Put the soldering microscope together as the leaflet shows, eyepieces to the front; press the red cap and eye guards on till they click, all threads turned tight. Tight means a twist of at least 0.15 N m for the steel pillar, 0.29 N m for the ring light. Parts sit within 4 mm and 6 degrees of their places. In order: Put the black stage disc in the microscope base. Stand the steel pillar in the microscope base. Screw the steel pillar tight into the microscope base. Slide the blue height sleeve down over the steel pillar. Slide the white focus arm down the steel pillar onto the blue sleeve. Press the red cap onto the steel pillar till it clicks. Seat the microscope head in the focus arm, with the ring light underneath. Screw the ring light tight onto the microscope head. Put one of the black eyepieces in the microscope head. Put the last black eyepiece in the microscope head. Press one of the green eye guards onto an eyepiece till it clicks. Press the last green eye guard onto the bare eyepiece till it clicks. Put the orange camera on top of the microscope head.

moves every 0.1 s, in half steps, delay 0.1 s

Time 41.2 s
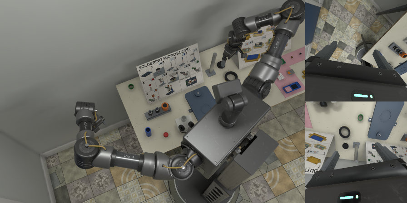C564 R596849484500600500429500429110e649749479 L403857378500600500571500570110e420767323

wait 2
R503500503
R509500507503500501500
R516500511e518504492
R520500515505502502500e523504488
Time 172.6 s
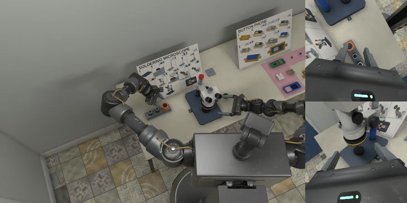C564 R584894431411538525526498596106e690827393 L492887432552585491472507404047e436792389

L400572485490466487500
L411564486490472487500
L433546492493478490500
L454532494495486493500
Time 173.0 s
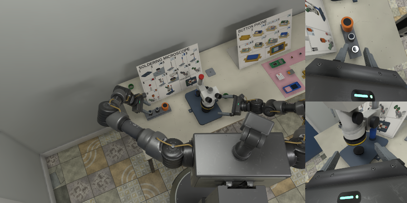C564 R584894431411539525526498596106e690827393 L472901429561579497494501400047e431802381

L477516497497492497500
hold
hold
hold
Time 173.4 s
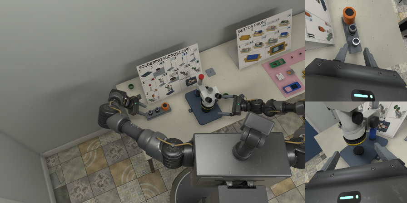C564 R584894431411538525526498597106e690827393 L467904428563578499499499400047e431806379

hold
hold
L500500500
hold
R501500502
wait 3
L512512502
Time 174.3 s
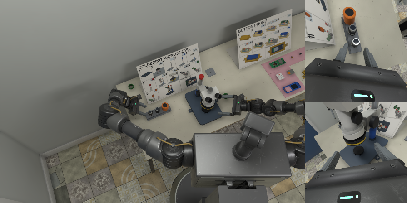C564 R584894431411538525526498597106e690827393 L468904428563578499499499400047e431806379

L525526502502500499500
L531538502
L531538502
L529534501
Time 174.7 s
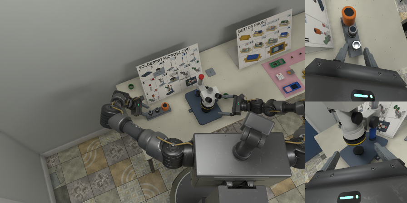C564 R584894431411538525526498597106e690827393 L472910429563578499499500400047e432809380

L524528500
L513516501
L506506499
hold
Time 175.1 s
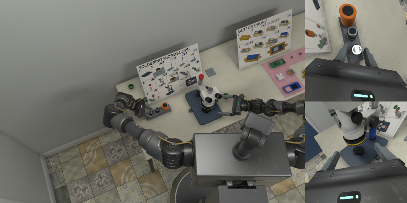C564 R584894431411538525526498597106e690827393 L476915429563578499499500400047e435813382

L500500500500500500471
hold
hold
hold
hold
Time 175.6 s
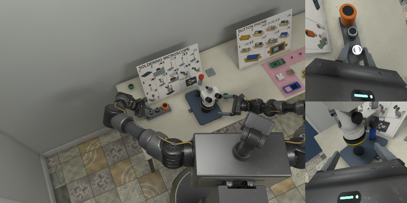C564 R584894431411538525526498597106e690827393 L476915429563578499499500400033e435813382

hold
hold
hold
R502476499 L499476498
R502448499 L501450497
